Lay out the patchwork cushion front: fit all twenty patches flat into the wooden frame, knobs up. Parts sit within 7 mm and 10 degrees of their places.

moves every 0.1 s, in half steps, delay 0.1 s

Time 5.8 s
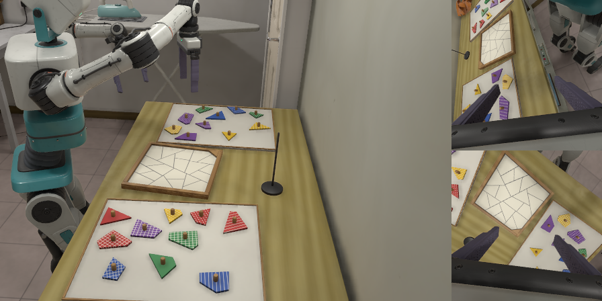C530 R471630592500600500464500593128e444580524 L404665666529574440413546515128e309618710

L539530465508526488500e564564504
L542526458512530487500e574552502
L545522455516532488500e584540500
L547516453518534488500e591528496
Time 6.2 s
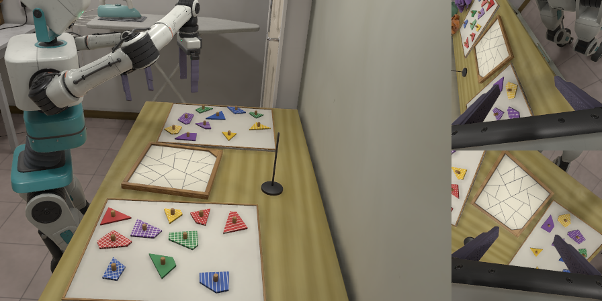C530 R471630592500600500464500593128e444580524 L413672658522576439423552536128e323633711

L547512453520534487500e592516492
L545510455524534489500e592502490
L544506458528532488500e592486488
L541502464530532487500e587478485
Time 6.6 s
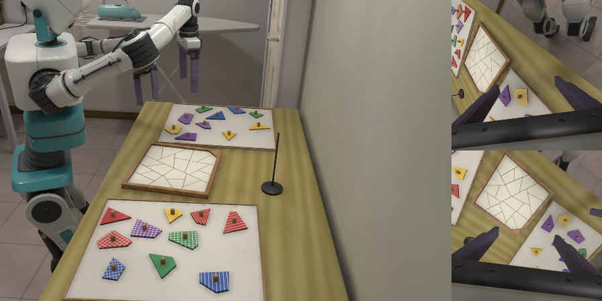C530 R471630592500600500464500593128e444580524 L423674648514584448440549563128e344637710

L539498471532532489500e586474479
L538496475532528489500e579468477
L537494482532526489500e569462477
L534492488532524489500e560458477
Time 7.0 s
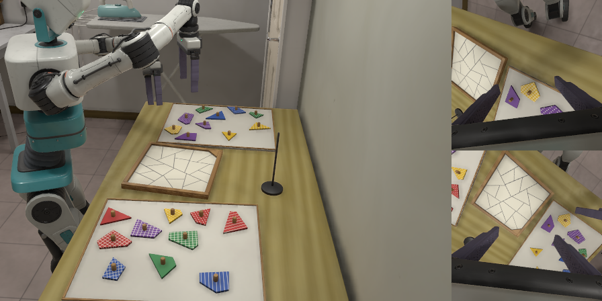C530 R471630592500600500464500593128e444580524 L432674642511594467461535585128e362631706

L533488493530520489500e552460476
L530486496528518490500e546460476
L526486498526516490500e538462477
L523486501525514492500e531464481
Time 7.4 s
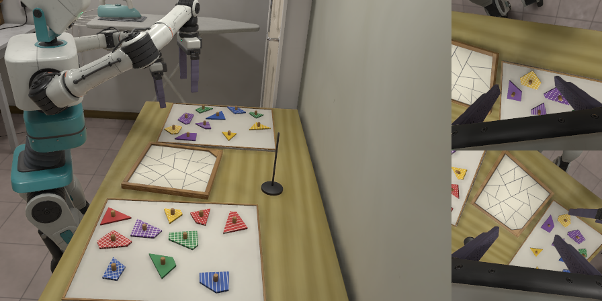C530 R471630592500600500464500593128e444580524 L439671640515598487478516596128e375622700

L519488502521510493500e525468482
L515490503515508495500e517476486
L511492502511506495500
L506494501508504498500
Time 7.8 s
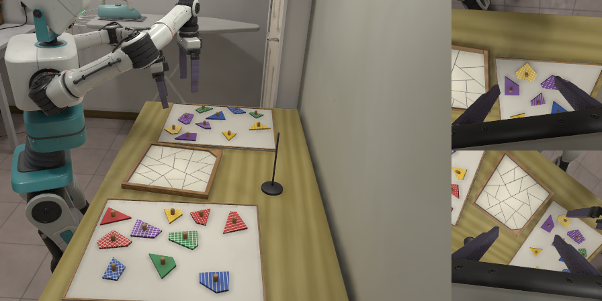C530 R471630592500600500464500593128e444580524 L443669641519598500486502599128e380615696

hold
hold
L500500502
hold
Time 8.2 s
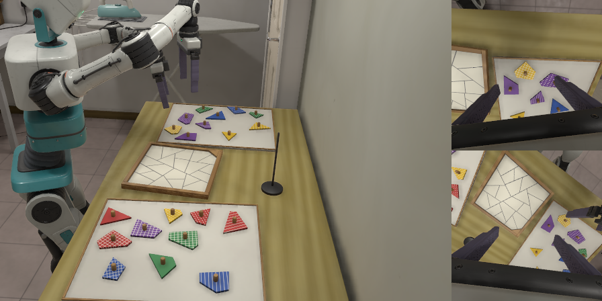C530 R471630592500600500464500593128e444580524 L443668641519598503487500599128e382614695

R500500500500500500460 L500500500500500498460
R502500491500502500460 L502500498500500498460
R504500481500504500460 L503500497500500500460
R509500457502508498500 L507500494
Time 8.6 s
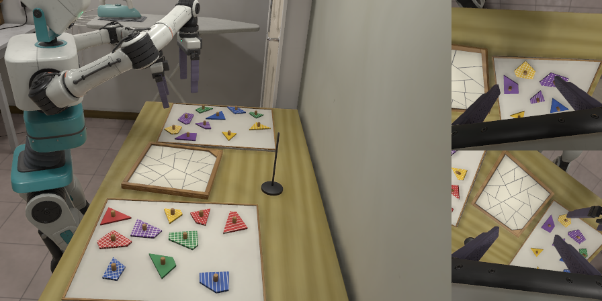C530 R471630591500600500465500594118e444580524 L444668641520598502487500599120e381614695

R513500430502514498460 L511500494502502498460
R516500404501520496460 L514500491502502498460
R520500387499524496460 L516500488500504498460
R523500380499526496476e474510401 L518500488499504496460
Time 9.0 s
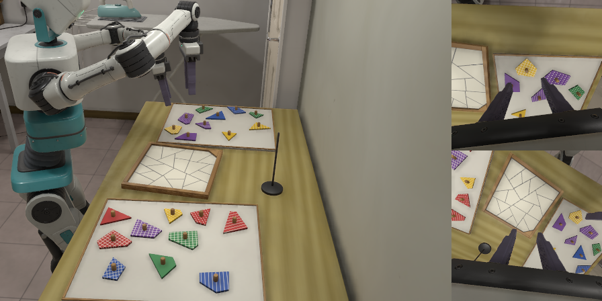C530 R475630574503600501476500597037e443581510 L446668639521598503488500599056e383614694

R522500378501526496500e469512406 L520498487501504496476
R522500376499526496500e469520413 L520498487
R524502376499526496500e468524421 L520500487499502496500
R524508378499526496500 L520500487499504496500
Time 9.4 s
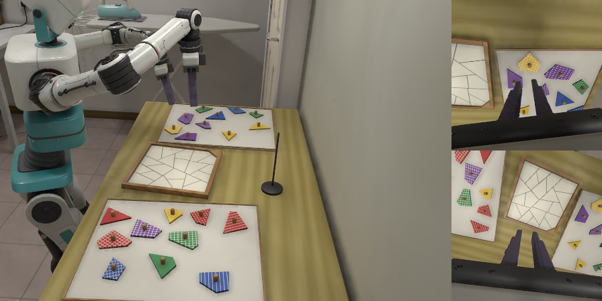C530 R480630547507600501496499600024e437585489 L451668637523597502491500600024e386614691

R522518376499526496500 L518500488
R522530376497526495500 L518500488501504496500
R522544376497526495500 L518500488
R522558376497526497500 L518500488499504496500
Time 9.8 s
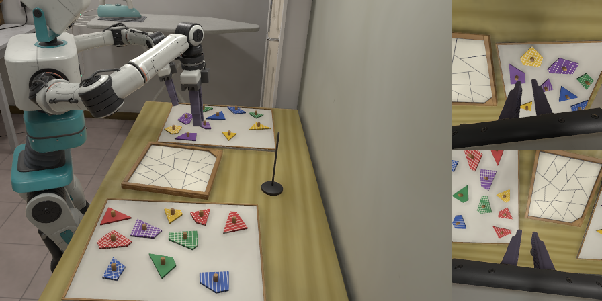C530 R485635520510599499516499599024e429593473 L455668634526597502494500600024e388614689

R524570376497526497500 L520500487
R524580376497526495500 L520504487500504498500
R522584376497526495500 L520510487501504496500
R522586376497526495500 L520520487501504496500
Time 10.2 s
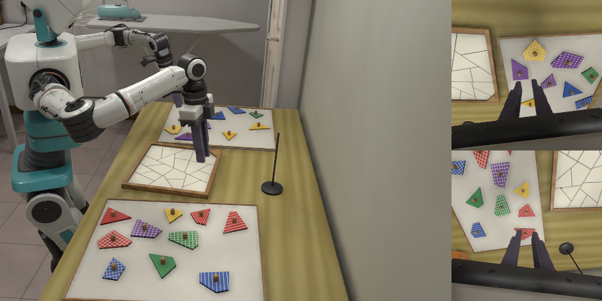C530 R490651493513599496535500594024e420605461 L459669631528596501496500600024e390615686

R522588376497526495500 L520530487
R524590376497526495500 L518540488499502496500
R524588376497526495500 L518548488499504496500
R522582378497526495500 L518552488499504496500e505520493
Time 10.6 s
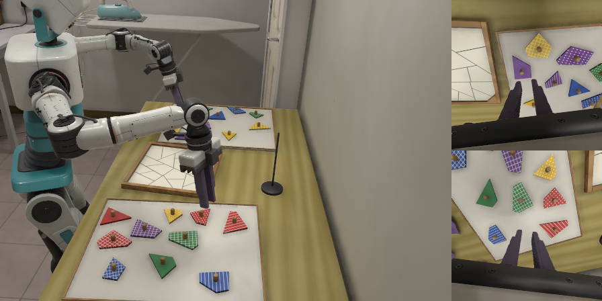C530 R495671465514599491553500585024e413613456 L463676628530595500498500600024e392618684

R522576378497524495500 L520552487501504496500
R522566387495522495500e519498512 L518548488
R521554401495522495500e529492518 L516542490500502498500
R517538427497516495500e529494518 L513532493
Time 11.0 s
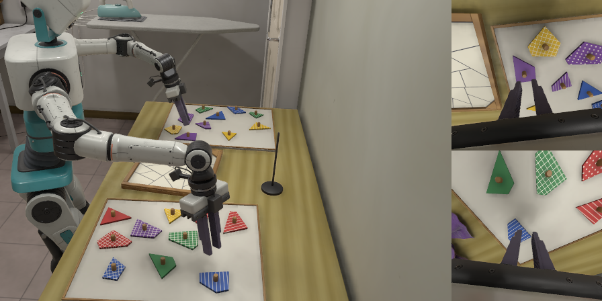C530 R499687439515598486567500574024e414614456 L467687626532595500501500600024e394623681

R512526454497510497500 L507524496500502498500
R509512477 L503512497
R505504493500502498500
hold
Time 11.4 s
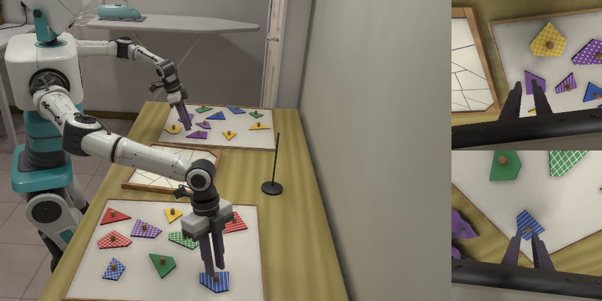C530 R501692430515598484572500569024e419614460 L469692625533594499502500600024e395625680

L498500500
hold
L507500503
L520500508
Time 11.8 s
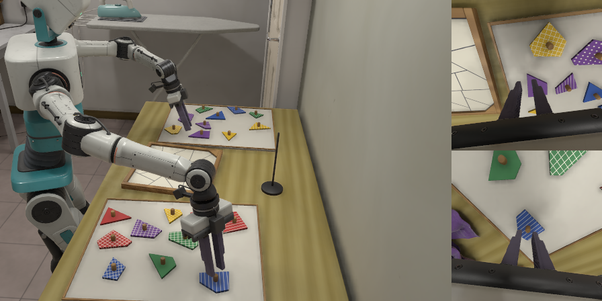C530 R501692430516597484572500569024e419614459 L468692625533594499502500600024e395626680

L536500515
L554500523
L554500523
L541500518
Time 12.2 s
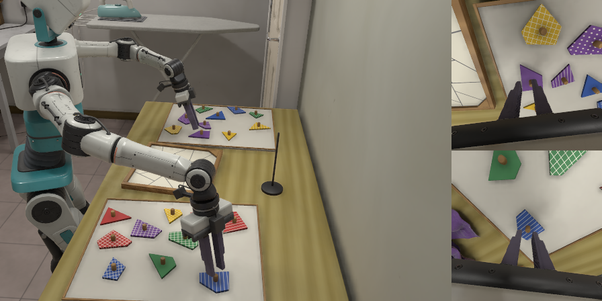C530 R501692430516597484572500569024e419614459 L478692629533595499502500600024e397626677

L523508509
L509520502
L502530500
L500532500
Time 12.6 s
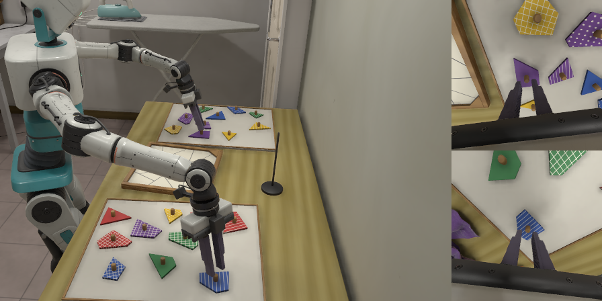C530 R501692430516597484572500569024e419614459 L482695631533594499502500600024e398627674

L500526500
L500518500
L498510500
hold
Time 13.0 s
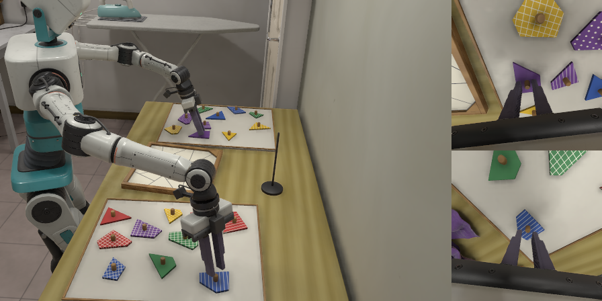C530 R501692430516597484572500569024e419614459 L482700630533594499502500600024e398630674

hold
L500500500500500500476
hold
hold
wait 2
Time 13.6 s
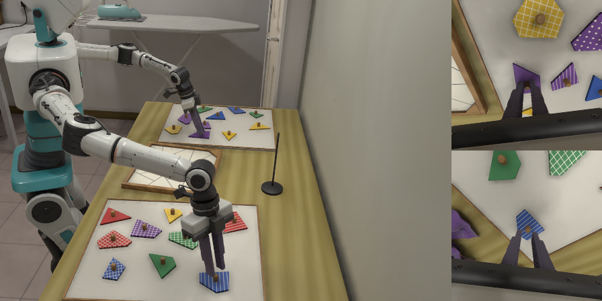C530 R501692430516597484572500569024e419614459 L482700631533594499502500600012e398630674

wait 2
L500490500
L500474500
R502500500500502500500 L496456493500502500500e501472506
R502500500500504500500 L489446480500506500500
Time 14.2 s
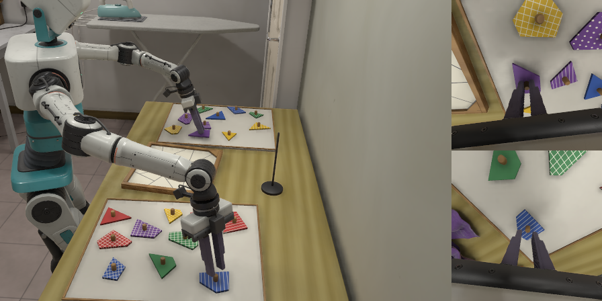C530 R501692430516597484572500569024e419614459 L482697631533594499502500600012e398629674

R500500500500504500500 L478452456500512502500
R500498498500506500500 L465472426500518502500
R502500498500506500500 L453488400500524500500
R502500500500506500500 L443496381500528500500
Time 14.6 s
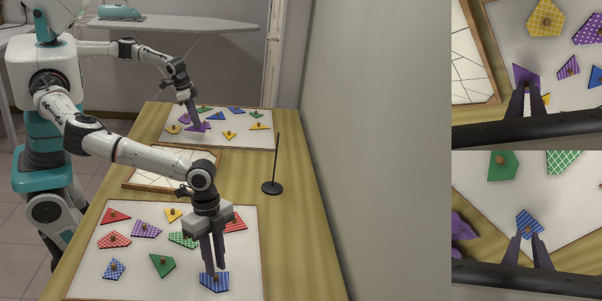C530 R501692430515597483575500566024e419614460 L477688621532595497511500599012e399624673

R500500502500506500500 L437500372500530500500e520500459
R500500500500506500500 L434502369498532500500e522500450
R502500500500504500500 L434502369498532500500e522502442
R502500500500506500500 L435506371498532500500e521506436
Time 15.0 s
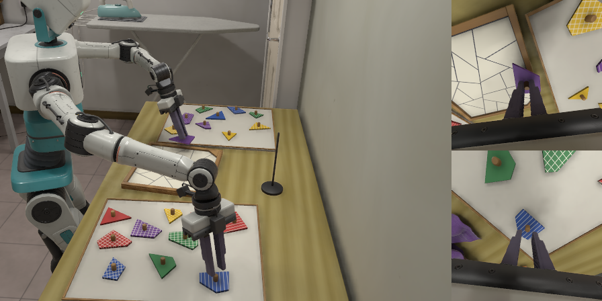C530 R502692430515597483578500563024e420614460 L464687594531594490533500595012e403624665

R500500498500506500500 L441508380500528500500e518506433
R500500498500504500500 L449512397500526500500e514506435
R500500500500504500500 L461512423498520500500
R500500500 L475510450498512500500
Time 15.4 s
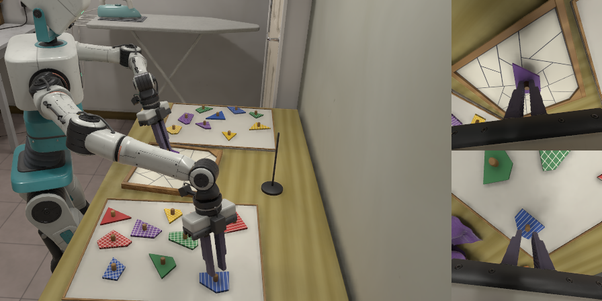C530 R502692430514597482580500560024e421614461 L451689568528594483552499585012e407625650

L488504474498506500500
R500500500
hold
hold
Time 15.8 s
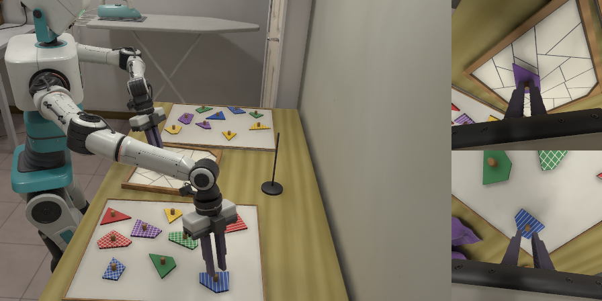C530 R502692430514597482581500559024e421614461 L447691560527594481557500582012e408626646

R500502500 L500504500
R500514502 L500520500
R501526504 L500536502
R500530502 L500536502
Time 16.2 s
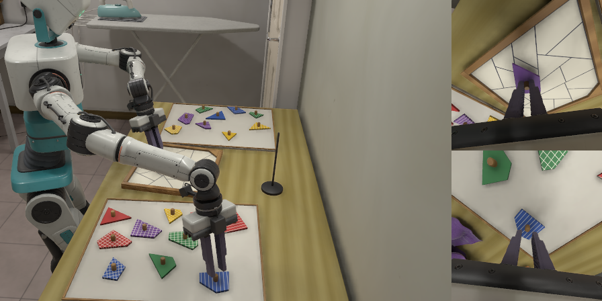C530 R502693430514597482581500559024e421614461 L448692561527594481557500582012e408627646

R500530500 L500526500
R500522500 L500514500
R498514500 L498508500
R500506500
